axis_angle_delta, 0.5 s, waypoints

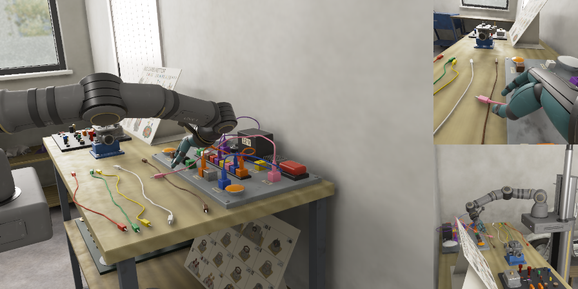R 523 115 45, -59 24 -77, 38 93 0, 12, tips 13 22 105, 12 57 105, 5 36 62. Base. Camera 135 -881 378, 45 85 -26, 88 -48 -6

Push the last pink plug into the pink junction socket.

position: -0.5 0.4 -0.7; rotation: 0.94 0.19 0.30 0.4; gripper: 1.3; thumb: 0.0 0.0 0.0; index: 0.0 0.1 0.0; middle: 0.0 0.0 -0.1
base: 0.0 0.0 0.0
